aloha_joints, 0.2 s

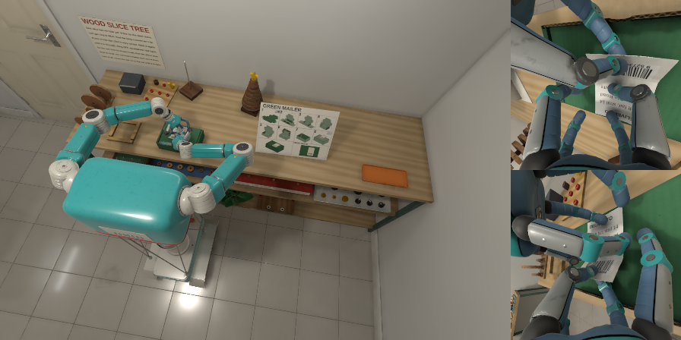R joints 67 38 -84 118 15 -54 -94, 451 7 892, 59 55 -58, -56 -23 -79, 0, tips 0 -5 122, 76 0 121, 0 4 123, -83 0 119. L joints 76 25 -68 76 87 -67 13, 512 -18 895, 4 -41 -91, -66 67 -33, 50, tips 0 32 123, 32 0 123, 0 -31 123, -32 0 123. Torso joints 437. Base. Camera -295 -497 2176, 44 3 -90, 16 -99 5
[1.319, 0.441, -1.187, 1.324, 1.511, -1.161, 0.236, 0.39, 0.000, 0.032, 0.123, 0.032, 0.000, 0.123, 0.000, -0.031, 0.123, -0.032, 0.000, 0.123, 1.164, 0.671, -1.459, 2.066, 0.259, -0.941, -1.643, 0.00, 0.000, -0.005, 0.122, 0.076, 0.000, 0.121, 0.000, 0.004, 0.123, -0.083, 0.000, 0.119, 0.437, 0.000, 0.000, 0.000]

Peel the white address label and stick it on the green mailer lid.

[1.294, 0.417, -1.199, 1.294, 1.491, -1.136, 0.219, 0.40, 0.000, 0.032, 0.123, 0.032, 0.000, 0.123, 0.000, -0.032, 0.123, -0.031, 0.000, 0.123, 1.159, 0.674, -1.459, 2.062, 0.260, -0.932, -1.639, 0.00, 0.000, 0.005, 0.116, 0.076, 0.000, 0.121, 0.000, -0.012, 0.112, -0.085, 0.000, 0.117, 0.437, 0.000, 0.000, 0.000]
